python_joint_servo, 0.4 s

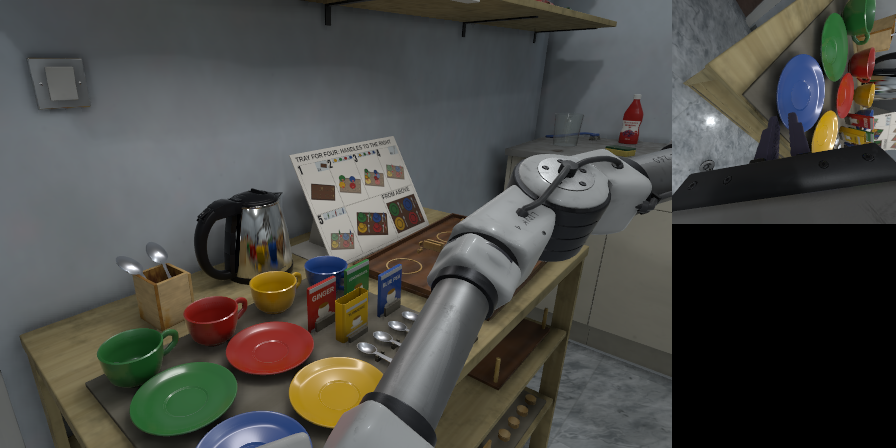R joints -75 87 -114 44 -111 97 36, 335 663 56, 70 -6 -71, 71 -5 70, 14. Torso joints 677. Base. Camera 30 752 461, 83 -44 -34, -47 -88 -1
arm.servo_j([-1.302, 1.517, -1.997, 0.776, -1.943, 1.688, 0.624])
arm.gripper.move(0.014)
torso.move(0.677)
base.move(0.000, 0.000, 0.000)

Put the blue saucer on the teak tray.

arm.servo_j([-1.300, 1.473, -2.015, 0.721, -1.960, 1.633, 0.604])
